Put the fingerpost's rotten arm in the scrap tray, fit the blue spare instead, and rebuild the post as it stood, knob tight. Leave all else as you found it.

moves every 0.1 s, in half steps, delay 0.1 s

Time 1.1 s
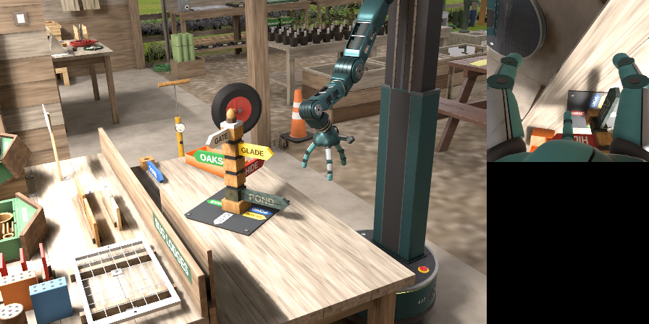C522 R566679676500600500414500449148t500416653i573542653m427542653e592598713

hold
R497498489496508502500t500506500i495497500m505497500
R491496472491518508500t500512500i490494500m510494500
R482490448485536517500t500511500i490494500m510494500
R472482426480556523500t500509500i491495500m509495500
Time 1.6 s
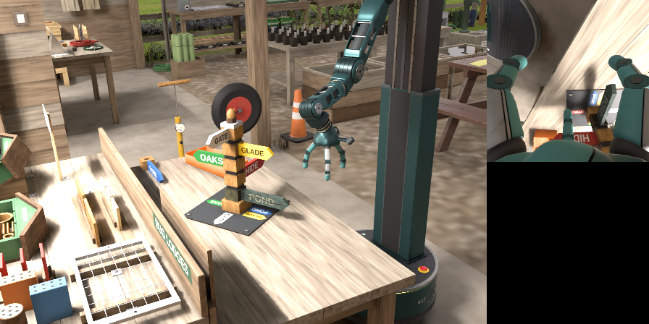C522 R565678673497600497411496455139t500422653i568539653m432539653e592598713

R466470415476572521500t500506500i491495500m509495500
R467458418478582515500t500505500i491495500m509495500
R470446425482586508500t500505500i491495500m509495500
R478438431483588502500t500507500i491495500m509495500
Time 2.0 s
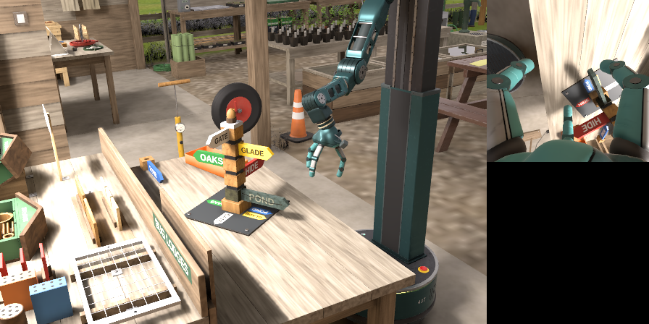C522 R557670654477597489403478514112t500433653i555532653m445532653e594599713

R485430438484588495500t500508500i491495500m509495500
R494424443485586489500t500508500i490494500m510494500
R502414445487586483500t500508500i490494500m510494500
R507406448490586478500t500508500i490494500m510494500
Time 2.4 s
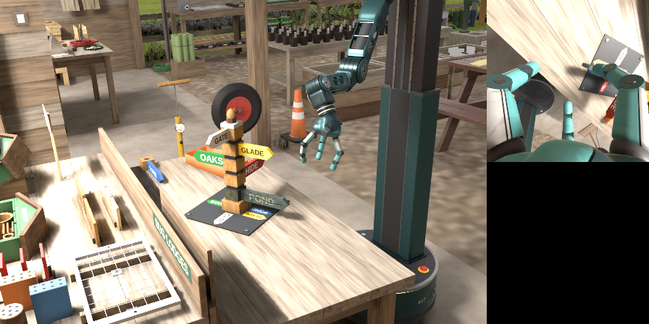C522 R554655640476597495432487572090t500442653i544525653m456525653e595597710

R510398450491586476500t500508500i490494500m510494500
R510392455493586477500t500508500i489494500m511494500
R509392464494582478500t500511500i495497500m505497500
R504396473497576482500t500512500i495497500m505497500
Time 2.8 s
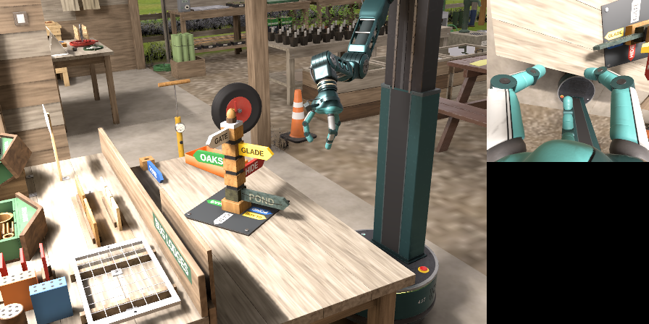C522 R556632630492600499488500599064t500452653i532518653m468518653e594592703

R501414482498564487500t500513500
R498438492500546493500t500504499i492495498m508495498
R497466498502526497500t500513495i481489492m519489492
Rt500505499i496498499m504498499
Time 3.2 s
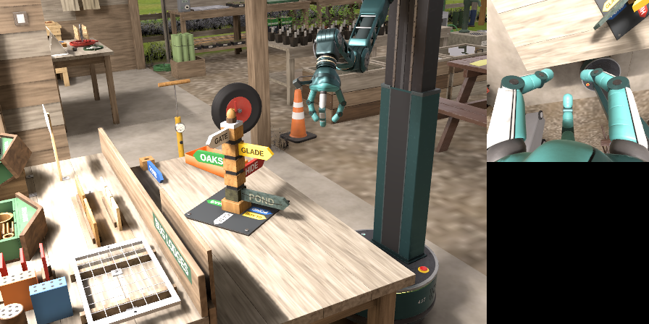C522 R557616627500600499528501596050t500465653i528516653m472516653e593585696

R500498500t500501501i506504502m494504502
R502500501500500500500
Rt500497501
hold
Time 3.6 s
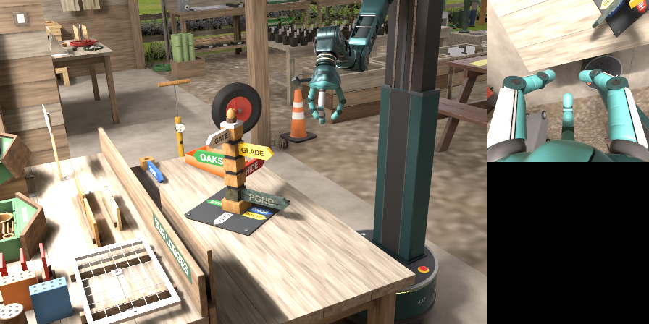C522 R556614626500600500532500595045t500468652i526515652m474515652e593584695

B500500503
B500500510
B500500519
B500500529
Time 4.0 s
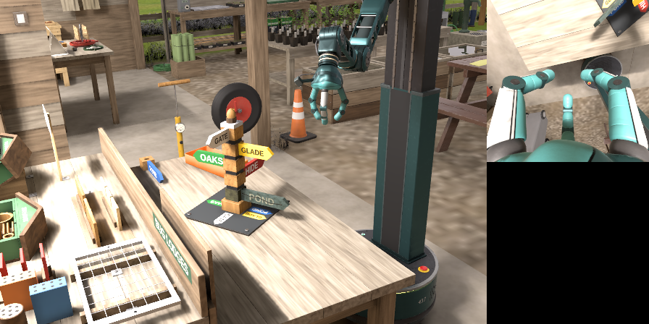C522 R559614625500600500530500595049t500467652i528516653m472516653e594584695

B500500539
R504500498 B500500548
B500500555
B500500561
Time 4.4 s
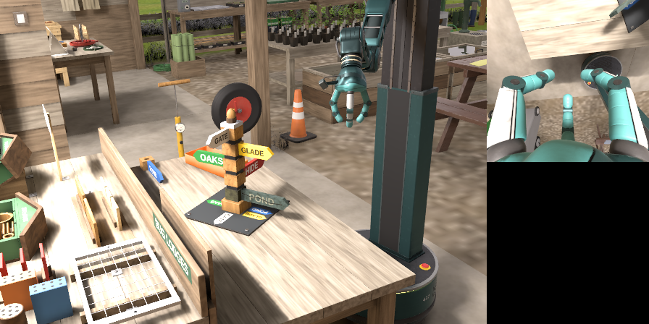C522 R577615615500600500518500598049t500467652i528516653m472516653e602584689

B500500567
B500500572
B500500576
R502500499 B500500579
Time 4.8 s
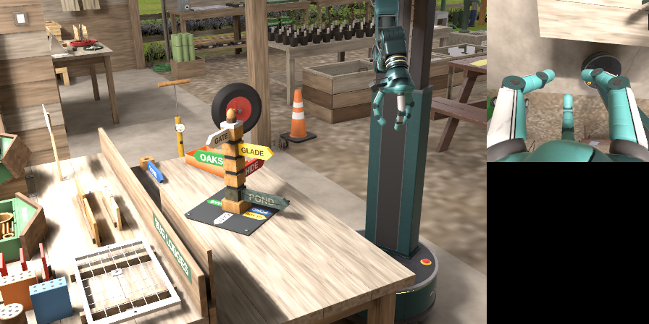C522 R609615604500600500497500600049t500467652i528516653m472516653e617584682

B500500580
B500500580
B500500580
B500500578
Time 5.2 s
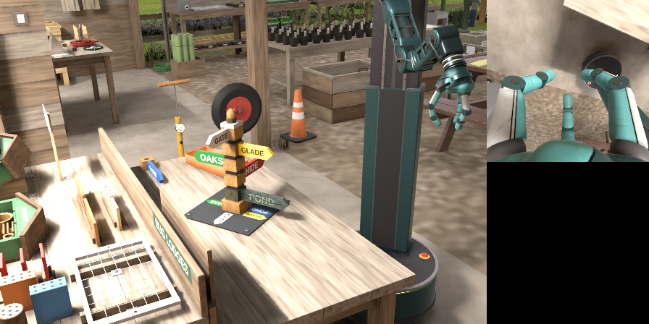C522 R644615600500600500476500597049t500467652i528516653m472516653e638584678

B500500574
B500500570
B500500565
B500500558
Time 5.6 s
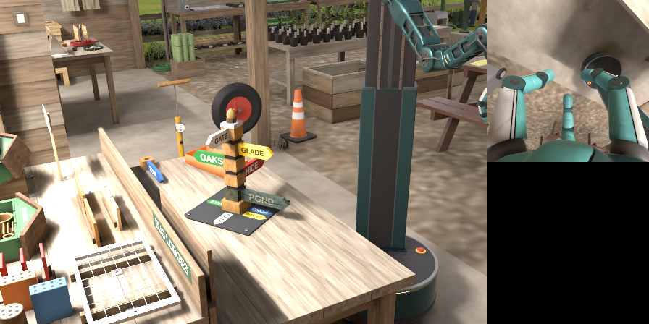C522 R681615604500600500455500589049t500467652i528516653m472516653e657584679

R498500500 B500500551
B500500543
R496500500 B500500534
B500500524
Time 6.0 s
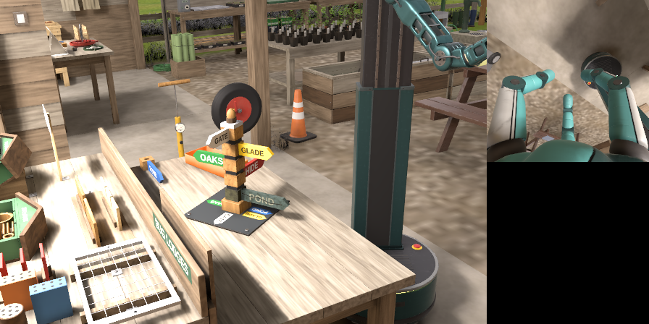C522 R708615613500600500440500580050t500467652i528516653m472516653e671584682

B500500515
R496498498
B507500501
B518500499
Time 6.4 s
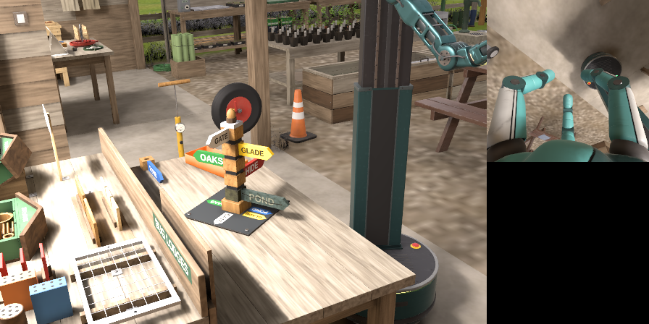C522 R713615616500600500437500578050t500467652i528516653m472516653e675584683

B532500499
B543500499
B552500500
B558500500
